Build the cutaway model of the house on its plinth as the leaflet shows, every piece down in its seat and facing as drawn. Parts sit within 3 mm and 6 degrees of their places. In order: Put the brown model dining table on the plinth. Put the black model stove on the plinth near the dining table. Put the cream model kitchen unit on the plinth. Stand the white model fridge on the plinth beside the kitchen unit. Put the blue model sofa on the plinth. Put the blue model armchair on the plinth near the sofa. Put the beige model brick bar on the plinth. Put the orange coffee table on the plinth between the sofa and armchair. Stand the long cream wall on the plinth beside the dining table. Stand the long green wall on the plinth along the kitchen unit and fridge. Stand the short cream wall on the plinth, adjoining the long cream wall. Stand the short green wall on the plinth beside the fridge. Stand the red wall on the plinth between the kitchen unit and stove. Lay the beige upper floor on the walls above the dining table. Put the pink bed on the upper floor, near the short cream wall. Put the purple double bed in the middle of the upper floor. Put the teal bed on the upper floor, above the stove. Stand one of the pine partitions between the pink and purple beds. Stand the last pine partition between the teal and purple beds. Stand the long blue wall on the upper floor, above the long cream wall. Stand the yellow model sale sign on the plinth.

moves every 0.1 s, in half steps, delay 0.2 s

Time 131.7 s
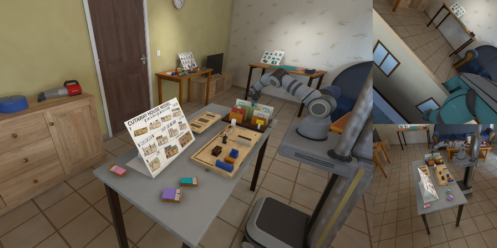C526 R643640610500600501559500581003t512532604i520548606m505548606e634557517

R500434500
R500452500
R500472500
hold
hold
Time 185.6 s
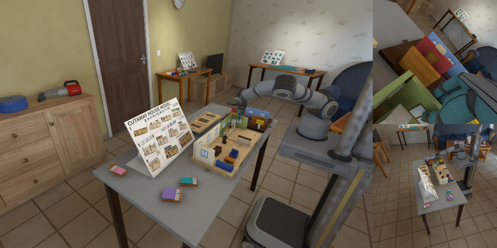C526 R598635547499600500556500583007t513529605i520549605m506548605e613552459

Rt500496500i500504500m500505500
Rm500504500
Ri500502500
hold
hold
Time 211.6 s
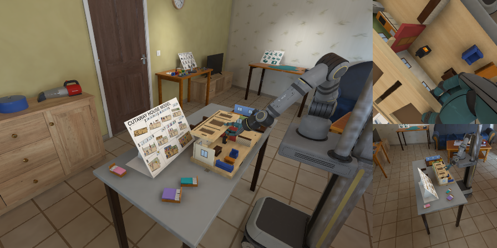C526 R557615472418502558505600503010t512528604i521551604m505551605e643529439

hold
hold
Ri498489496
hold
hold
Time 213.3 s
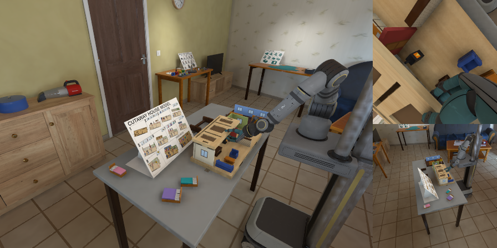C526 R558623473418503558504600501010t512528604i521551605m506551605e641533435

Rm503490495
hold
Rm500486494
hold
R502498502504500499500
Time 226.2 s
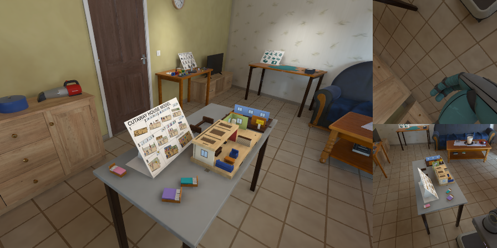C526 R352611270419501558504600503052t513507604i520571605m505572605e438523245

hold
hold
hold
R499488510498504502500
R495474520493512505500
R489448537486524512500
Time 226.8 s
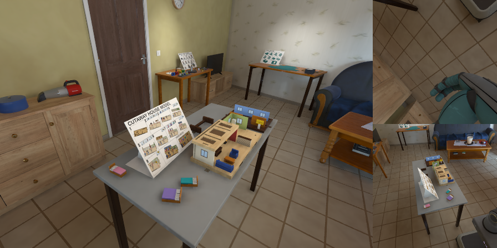C526 R353611270419501558504600503052t513507604i520571605m505572605e438523245

R482424554479536517500
R477402576472552524500
R475390591467562532500
R477398606464570537500
R478414612462572539500
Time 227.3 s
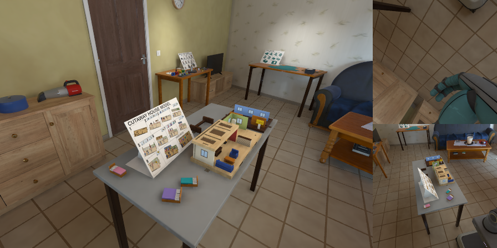C526 R351600277430501571495600494052t513507604i520571605m505572605e440520252

R482442613464574541500
R486466613464574543500
R490484614465572544500
R493494616467572546500
R497498619469572546500
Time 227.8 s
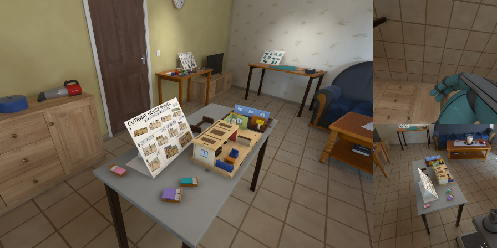C526 R348585300471509595462590480052t513507604i520571605m505572605e438519258

R501502617471572548500e448524499
R503502620471572548500
R507504618473572551500
R513506621475570551500
R517508622475570551500
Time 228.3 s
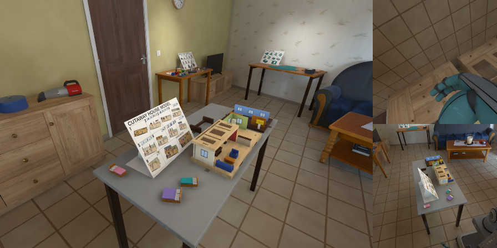C526 R349585323515529595427568491052t513507604i520571605m505572605e428523258

R521508622477570551500
R525508623478570551500
R531508624480570552500
R535508624482568554500
R541506623482568554500
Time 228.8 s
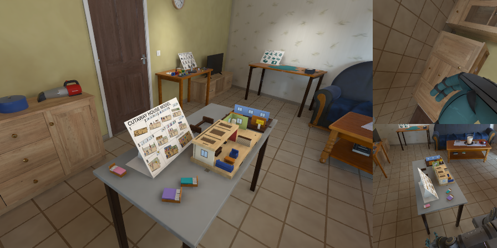C526 R353587346543554572411540523052t513507604i520571605m505572605e418528266

R547506624484568554500
R553506623484568552500
R557506621486568553500
R564504620488568553500
R568504619490566553500
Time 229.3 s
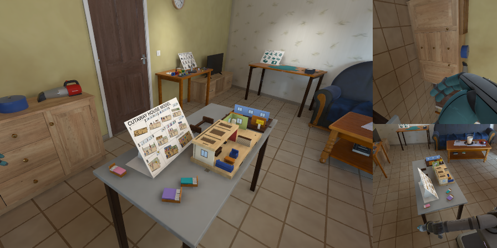C526 R362589370546579541423513562052t513507604i520571605m505572605e413533279

R574506618492566553500
R580512617492564553500
R587526613495564552500
R593546610495564552500
R598572607497564550500
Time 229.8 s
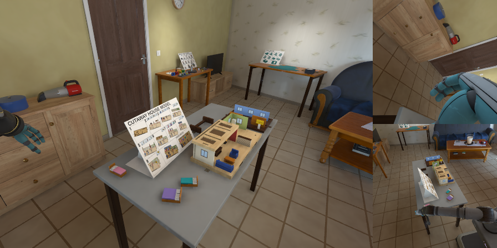C526 R375591393527595517458496591052t513507604i520571605m505572605e413538294

R603594602499562550500
R607610598499562550500
R614618593501562551500
R619622588501560549500e532566575
R620622582503556547500
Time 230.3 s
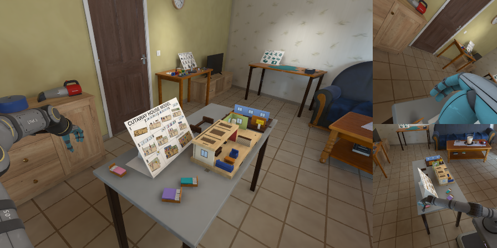C526 R391603412500600508499492600052t513507604i520571605m505572605e417546309

R607622568504550541500
R593618554503540533500
R566610536503530523500
R543594522504518515500
R521572511503510508500
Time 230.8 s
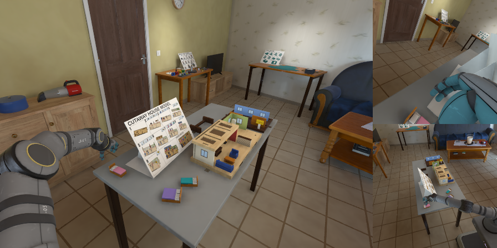C526 R413628428472595515540497592052t513507604i520571605m505572605e424560324

R510548503
R502526500
hold
hold
hold
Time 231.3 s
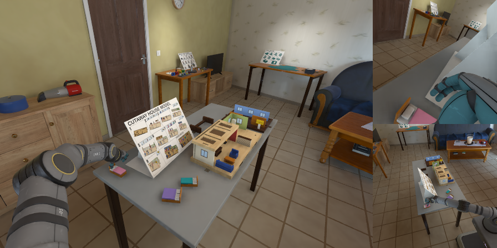C526 R420644433466592519550500587052t513507604i520571605m505572605e428568328

R500500500
hold
R500504500
R498512502
R495526503t500503500i500499500m500499500
R493542503500498500500t501510500i500496500m500496499
R496550501t500503500i500499500m500499500
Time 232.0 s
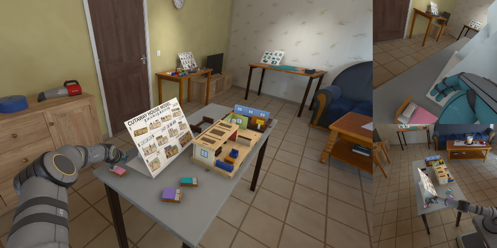C526 R420645432466592520550500587052t513507604i520571605m505572605e428569329

R498544502t500509499i500495500m500495499
R500530500500500500500t500497500i500499500m500499500
R500516500
Ri500502500
Ri500501500
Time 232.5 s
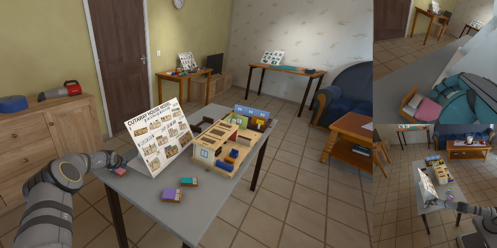C526 R419654433466592519549500587040t513515604i520567605m505567605e429576330

Rt500505500i500494500m500495500
Ri500489500m500490500
Ri500495500m500493500
Rt500504500i500495500m500496500
Rt500503500i500498500m500499500
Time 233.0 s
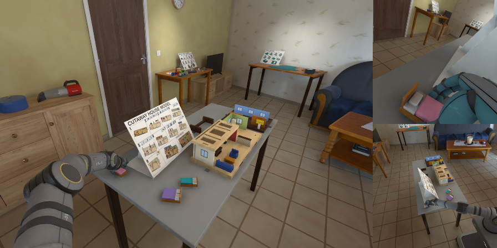C526 R420654433466592519549500587037t513514604i520563605m505564605e429577330

Rt500511498i499494499m500496499
Rt501518496i499491498m500492498
Rt501520495i499490497m500491497
R500494500t502521495i499488497m499489497
R500486500
R500470500
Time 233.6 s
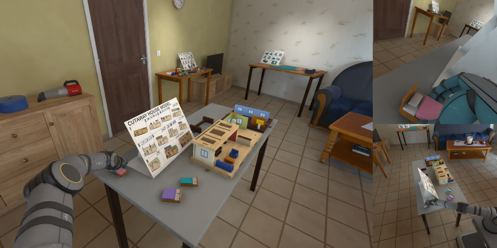C526 R420654433466592519549500587031t513516604i520560605m506560605e429577330

R500454500
R500446500
R500452500
R500466500
hold
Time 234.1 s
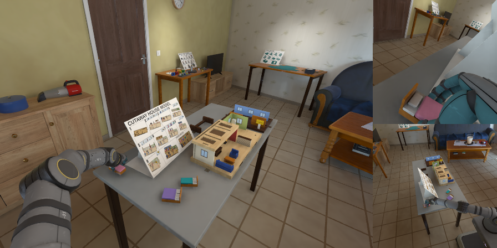C526 R419649433466592519549500587031t513516604i520559605m505559605e428572329

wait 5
R500500498
hold
hold
hold
R500490500
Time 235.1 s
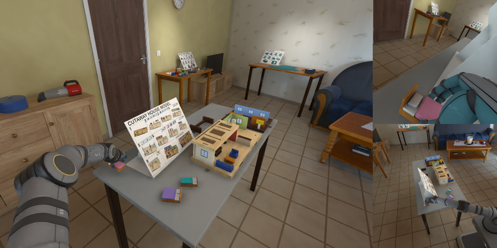C526 R420645433466592519549500587031t513516604i520559605m505559605e428569329

R500480500
R500458500
R500438500
R500414500
R500394500
R500380500
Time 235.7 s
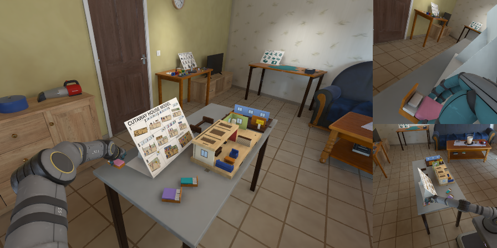C526 R419640433466592519549500587031t513516604i520559605m505559605e428566328

R500374500
R500372500
R500372500
R502372500
R500372500
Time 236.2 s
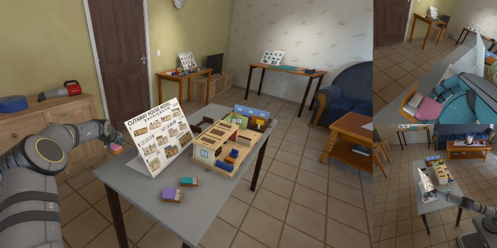C526 R419619433466592519549500587031t513516604i520559605m505559605e428555324

R500374500
R500378500
R500390500
R500406500
R500430500
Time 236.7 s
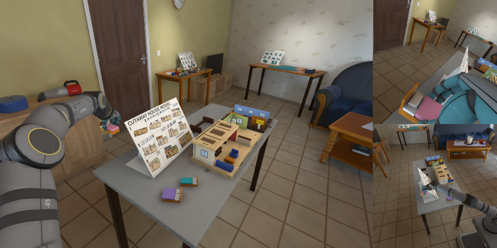C526 R419594433466592519549500587030t513516604i520559605m505559605e431548321

R502452500
hold
R500488500
hold
hold
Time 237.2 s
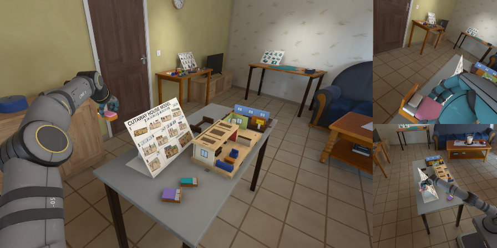C526 R420577433466592519549500587030t513516604i520559605m505559605e434547323

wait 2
B495496500
B485490500
B474482500
B464475499
B455469499
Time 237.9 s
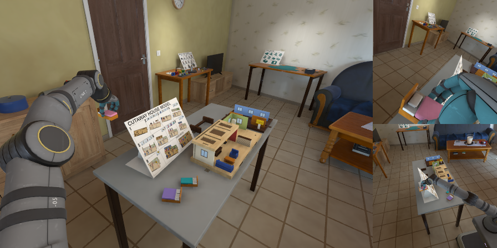C526 R421577433466592519549500587030t513516604i520559605m505559605e437547323

B449465499
R504498499 B445462500
B443460500
B443460499
Rt503522495 B446463499
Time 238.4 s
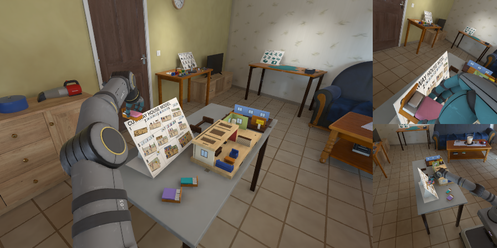C526 R450577432466592519549500587030t513516604i520559605m505559605e464547322

B451467499
B459472500
B468478500
B479485500
B490492500
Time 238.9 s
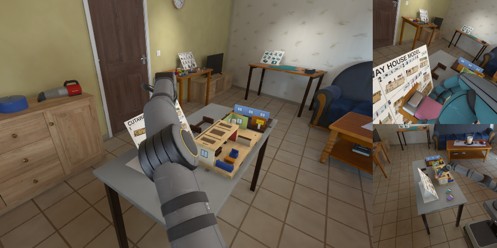C526 R482577431466592519549500587030t513516605i520559605m505559605e495547321

B497491500
B500481500
B500465500
B501451500
B500441500
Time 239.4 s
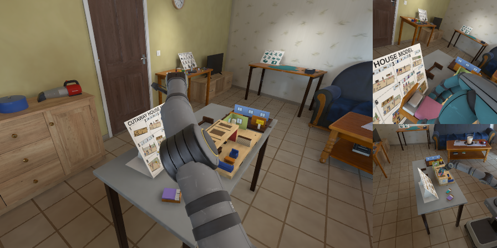C526 R488577432466592519549500587030t514516605i520559605m505559605e503547323

B500437501
B500438501
B500444500
B500454500
B500469500
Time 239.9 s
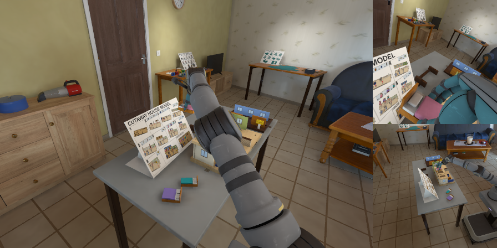C526 R506577456466592519549500587030t514516605i520559605m505559605e520547345

B500485500
hold
hold
hold
hold
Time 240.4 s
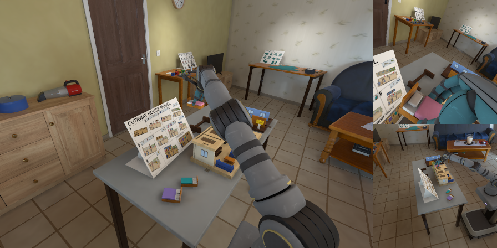C526 R514577467466592519549500587030t514516605i520559605m505559605e528547356

Rt501521494m501490496
hold
hold
R513504496500502500500
R528514490500506502500
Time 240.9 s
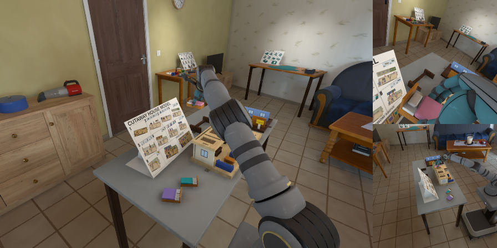C526 R514577466466592519549500587030t513516604i520559605m506559605e528547356

R556538478502512502500
R578566467501516504500
R586598462502518502500
R578620465502516502500
R552634475500512502500
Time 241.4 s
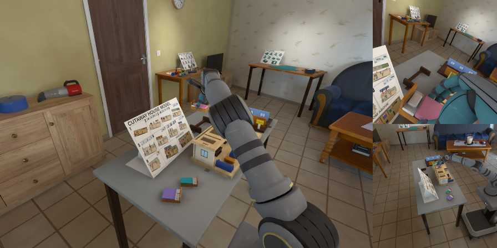C526 R519580465466592521553500585030t513516604i520559605m507559605e527542352

R530636486
R513624494
R504608499
R500580500
R500556500
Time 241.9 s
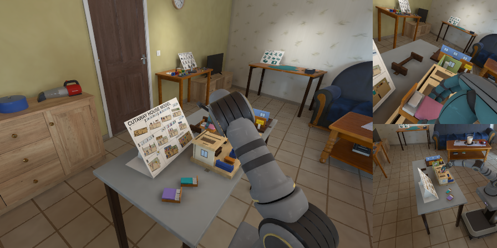C526 R532607459466591525560501580030t513516604i520559605m507559605e526541351

hold
R500512500
hold
hold
hold
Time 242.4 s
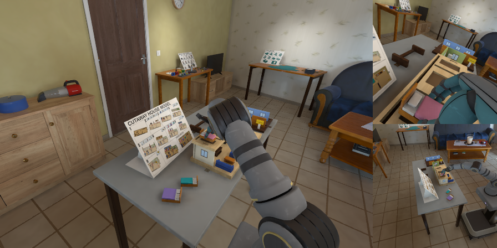C526 R532619459466591525560501580030t513516604i520559605m507559605e527545354

hold
R502502498
R502506498
R502508498t503521495i498490498m499490497
R500508498
R500508500
R500508500
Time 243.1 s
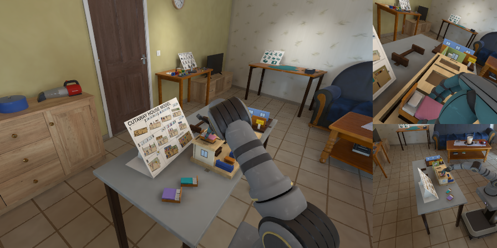C526 R532619459466591525560501580030t513516604i520559605m506559605e527545354

R502508498
R502504498500500498500
R500504498499500496500
R498504500497500493500
R498506502497500493500
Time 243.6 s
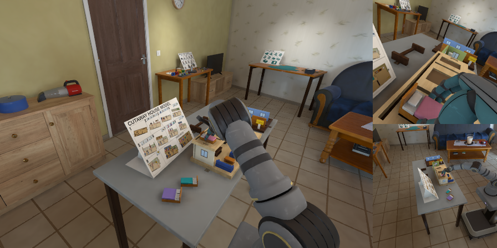C526 R532621459466591525560501580030t514516604i520559606m506559605e527546355

R498504502
Rt500521494m499490496
hold
R500500500
R500500500
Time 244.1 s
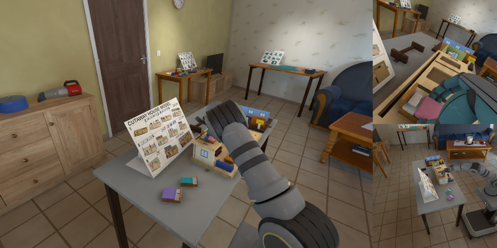C526 R532622459469592523560500580030t514516604i520559606m506559605e525547355

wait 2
Rt501511498i500495499m500495498
Rt500500501i500499500m500499500
Rt500499500i500501500m500501500
Rt500499500i500502500m500502500
Rt500499499i500503500m500502500
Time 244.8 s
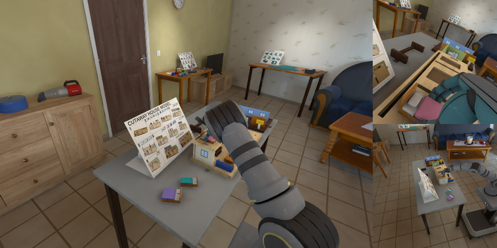C526 R532622459469592523560500580034t513514605i520560606m506561605e525547355

Rt500498500i500503500m500503500
Rt500494500i500507500m500507500
Rt500496500
Rt500498500
hold
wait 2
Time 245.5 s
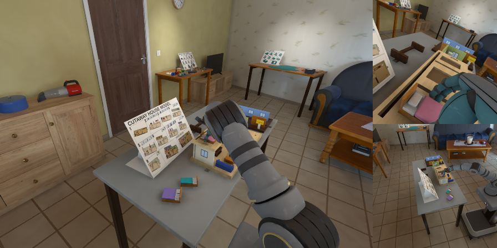C526 R532622459469592523560500580046t513509604i520568606m506568605e525547355

R500490500
R500478500t499501500
R500456500
R498438500t500498500i500503500m499503500
R489434494498498498500t500492500i500508500m499508500
R474440484497492495500t500487500i500513500m500513500
R448460468493484491500m500510500
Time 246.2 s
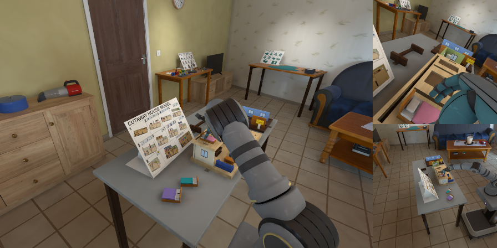C526 R532618459469592523560500580046t513510604i520569606m506569605e525545353

R424476451490478486500
R397490429489472480500
R384498409487468478500
R379500388487464476500
R387506373489466476500
